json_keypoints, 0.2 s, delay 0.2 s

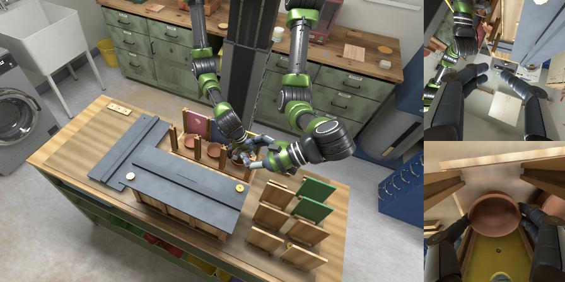R 453 191 69, -9 0 -100, -1 -100 0, 72, tips 0 -44 145, 12 44 147, -12 45 146. L 635 237 378, -29 -76 -58, 95 -18 -25, 21, tips 0 20 146, 12 -18 146, -12 -19 146. Base. Camera 1062 286 936, -58 -23 -78, -41 91 4
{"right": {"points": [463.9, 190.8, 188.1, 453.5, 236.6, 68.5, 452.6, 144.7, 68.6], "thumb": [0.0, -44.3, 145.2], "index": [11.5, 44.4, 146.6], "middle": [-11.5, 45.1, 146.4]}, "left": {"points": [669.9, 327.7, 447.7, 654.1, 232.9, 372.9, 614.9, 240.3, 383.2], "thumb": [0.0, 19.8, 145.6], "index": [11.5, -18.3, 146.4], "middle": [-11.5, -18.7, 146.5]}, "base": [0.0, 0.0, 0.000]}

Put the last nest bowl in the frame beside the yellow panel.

{"right": {"points": [464.0, 189.0, 185.7, 453.2, 227.4, 66.0, 453.0, 150.0, 66.3], "thumb": [0.0, -30.8, 143.4], "index": [11.5, 32.7, 145.7], "middle": [-11.5, 32.7, 145.5]}, "left": {"points": [669.9, 327.4, 447.8, 654.2, 232.7, 373.0, 614.9, 240.1, 383.3], "thumb": [0.0, 19.7, 145.6], "index": [11.5, -18.7, 146.5], "middle": [-11.5, -18.5, 146.6]}}
